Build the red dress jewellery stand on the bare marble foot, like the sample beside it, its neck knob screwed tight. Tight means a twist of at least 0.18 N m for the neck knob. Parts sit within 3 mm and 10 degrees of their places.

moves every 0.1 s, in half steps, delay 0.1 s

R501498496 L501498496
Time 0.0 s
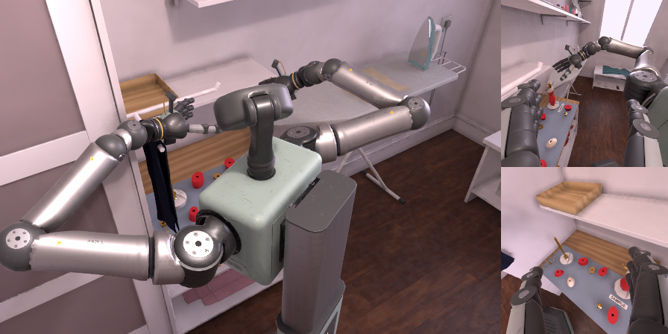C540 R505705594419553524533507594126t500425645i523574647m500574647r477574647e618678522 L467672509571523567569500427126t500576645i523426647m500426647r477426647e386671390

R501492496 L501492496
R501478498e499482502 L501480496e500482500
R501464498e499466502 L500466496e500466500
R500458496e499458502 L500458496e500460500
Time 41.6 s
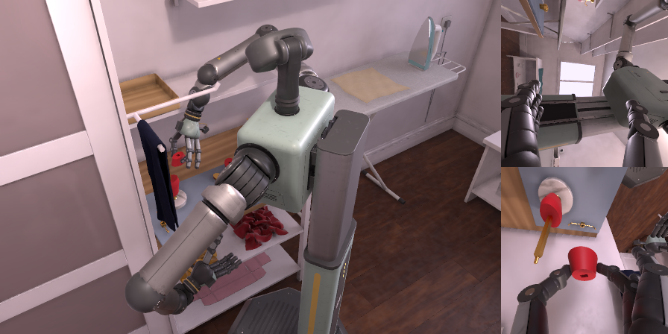C540 R430746563463584460572499431033t500473645i523578645m500524646r477579644e514668637 L477787486568469567472405485126t500576645i523426647m500426647r477426647e437727403

R436486551500514500500e482496492
R450510543500506500500e479506493
R470520529
R487518515
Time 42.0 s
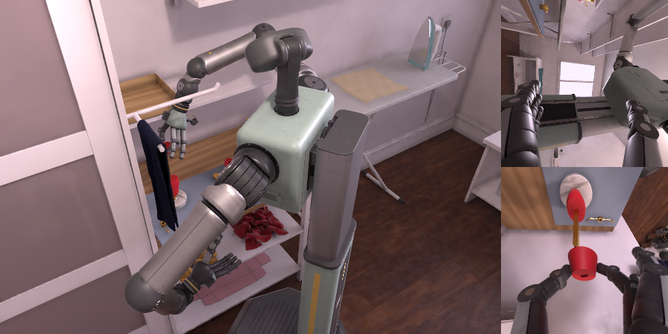C540 R417744573460584464565498424033t500473645i523578645m500524646r477579644e511666635 L477788486568469567472405485126t500576645i523426647m500426647r477426647e437727403

R497514505
R502510501
R503510499
R502508501
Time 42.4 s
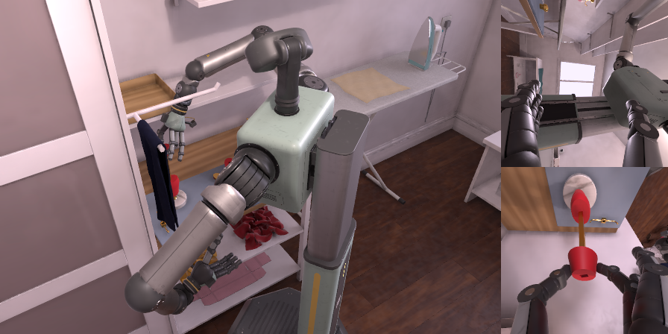C540 R416747575459584464565499424033t500473645i523578645m500524646r477579644e510668635 L477787486568469567472405485126t500576645i523426647m500426647r477426647e437727403

hold
hold
hold
R505508498
R507520499
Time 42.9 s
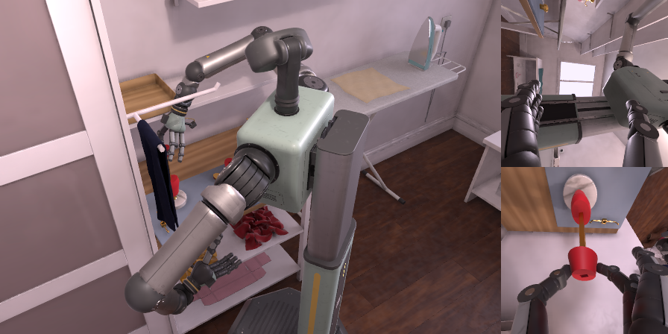C540 R416748575459584464565499424033t500473645i523578645m500524646r477579644e510668635 L477788486568469567472405485126t500576645i523426647m500426647r477426647e437727403

R506530501
R502536501
R501552498
R503564499
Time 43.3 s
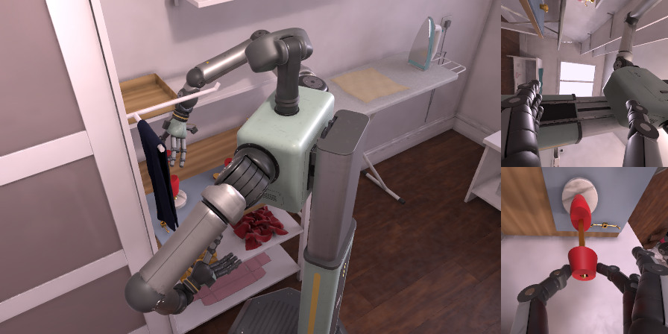C540 R416756575460584464565499424033t500473645i523578645m500524646r477579644e509672635 L477788486568469567472405485126t500576645i523426647m500426647r477426647e437727403

R502570501e486530497
R503576502
R502568501
R500558500
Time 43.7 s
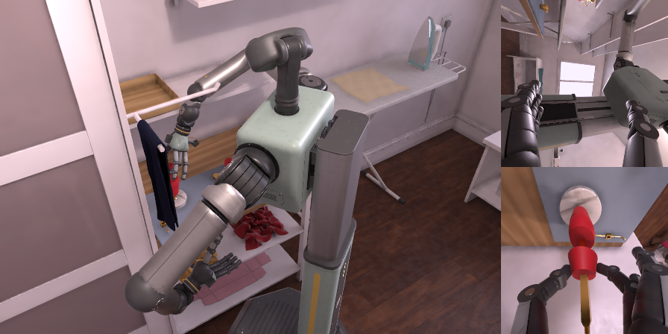C540 R417773575460584464565499424033t500473645i523578645m500524646r477579644e506679634 L477788486568469567472405485126t500576645i523426647m500426647r477426647e437726403

R500540500
R503526499
R503512499
hold
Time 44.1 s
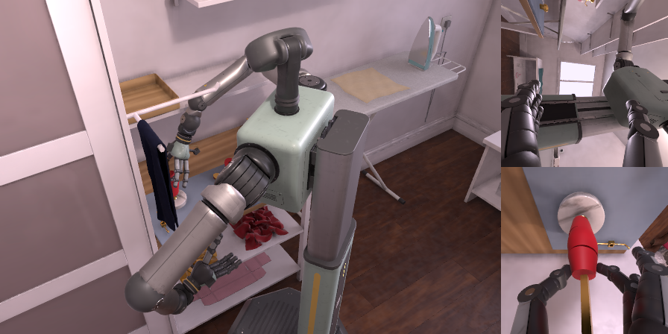C540 R416781575460584464565499424033t500473645i523578645m500524646r477579644e505685633 L477788486568469567472405485126t500576645i523426647m500426647r477426647e437726403

hold
Rt500512496m500482494r500499501
Rt500504499m500494499r500499500
R503498499t500499500m500501500r500500499
Rr500501500
Rt500499500r500501500
Rm500501500
Rt500497500m500503500
R503498502t500493500i500508496m500508500r500508496
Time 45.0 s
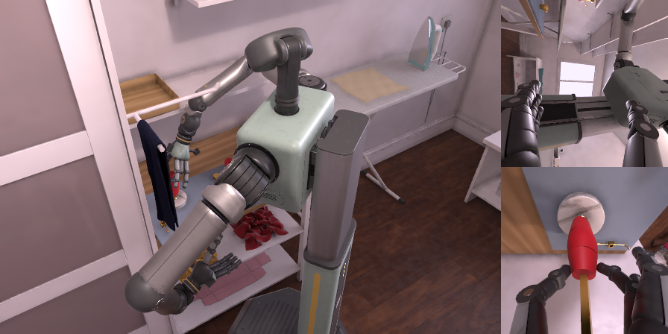C540 R416781575459584464565499424037t500471645i523578645m500526646r477579645e505685633 L477788486568469567472405485126t500576645i523426647m500426647r477426647e437726403

R519492511t500490500i500514492m500510500r500514492
R539484524t500493500i500514492m500507500r500516491
R559478542503502502500i500513492r500513491
R573476558506508501500i500510493r500510492e581480532
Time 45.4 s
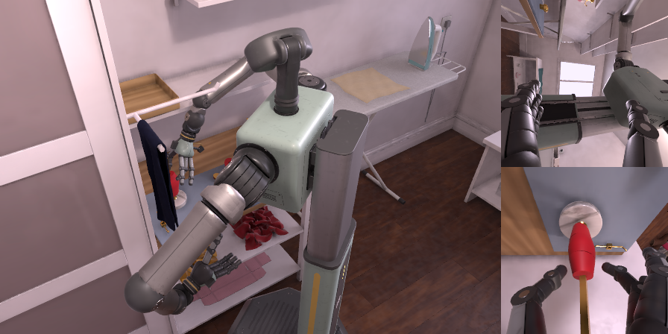C540 R422779578459584464565499424054t500463645i523591638m500535646r477593637e509684636 L477788486568469567472405485126t500576645i523426647m500426647r477426647e437726403

R577482562506528497500i500509494r500507494e577480526
R572488564508548491500i500506495
R562498553506562485500
R550508538504570484500i500502498
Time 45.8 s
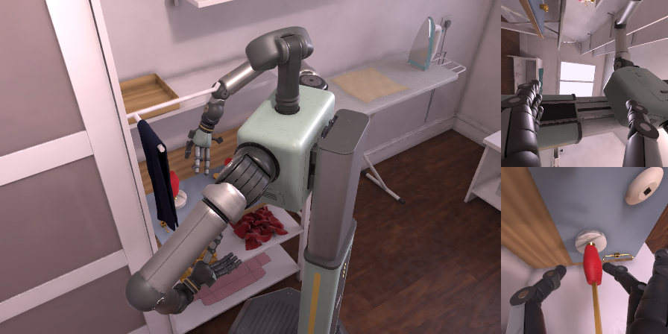C540 R438776593456587480543502410055t500462645i523601631m500536646r477601630e527680642 L477788486568470567472405485126t500576645i523426647m500426647r477426647e437726403

R546514528503574486500r500501499
R546518519504574489500e465494492
R546522512505576491500
R542526508505576496500
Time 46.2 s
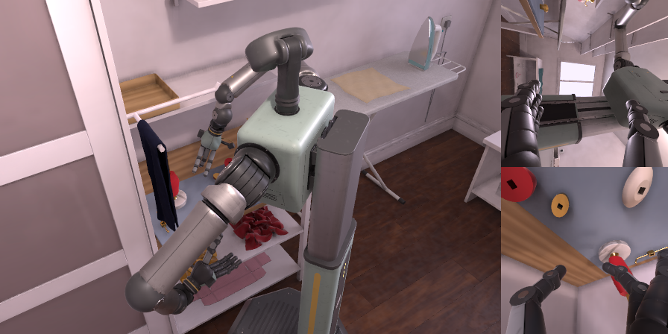C540 R448779599460592506489502401055t500462645i523602629m500536646r477602629e526680642 L477788486568469567472405485126t500576645i523426647m500426647r477426647e437727403

R542532503504576500500
R538536501507574504500
R535536499509570508500e399526452
R534540496510568510500e394530440
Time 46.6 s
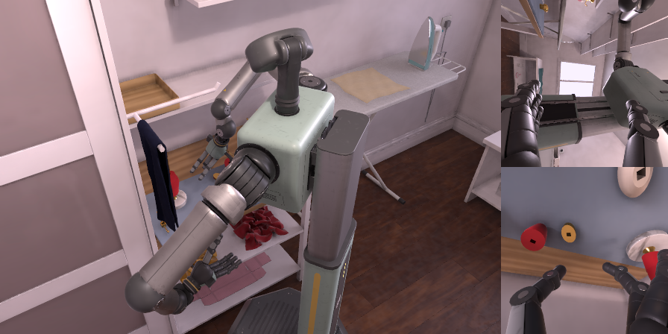C540 R457787600469590530437504423055t500462645i523602629m500536646r477602629e512684637 L477787486568470567472405485126t500576645i523426647m500426647r477426647e437727403

R533548494511564513500e392532427
R537558496512562516500e389528412
R525556500509544512500e414516424
R511550504504520505500e453510453
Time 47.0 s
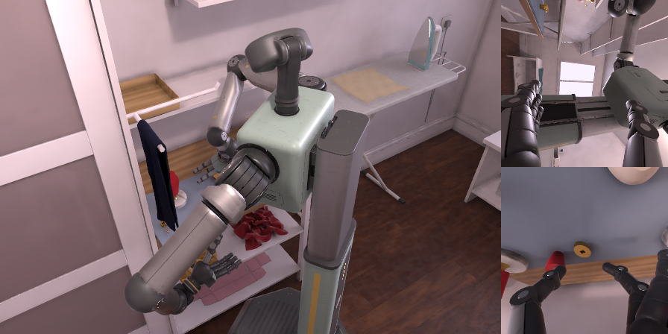C540 R464798600479585549409501459055t500462645i523602629m500536646r477602629e489690622 L477788486568469567472405485126t500576645i523426647m500426647r477426647e437727403

R504534505e479504477
R502512504500502500500e495504493
Re500500500
R503500499
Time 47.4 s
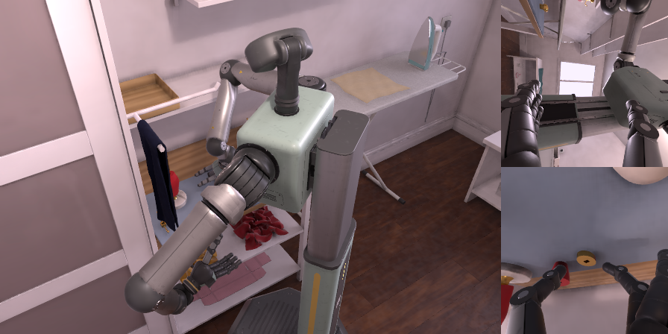C540 R464804601481584551407500464055t500462645i523602629m500536646r477602629e482692615 L477787486568469567472405485126t500576645i523426647m500426647r477426647e437727403

hold
R497504510
R488512525
R486520533
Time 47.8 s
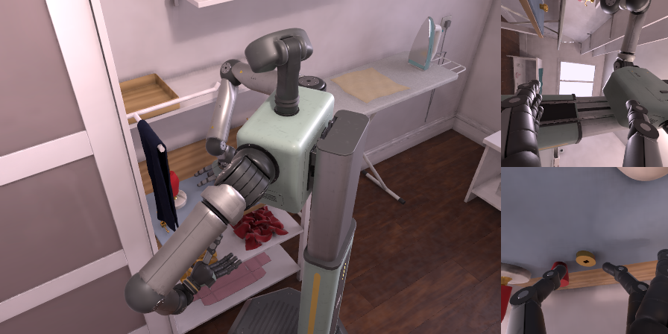C540 R463805602481584551407500464055t500462645i523602629m500536646r477602629e482692616 L477788486568469567472405485126t500576645i523426647m500426647r477426647e437727403

R484526532e523516520
R489526524e524524518
R495524513e518524513
R500514504e512518507
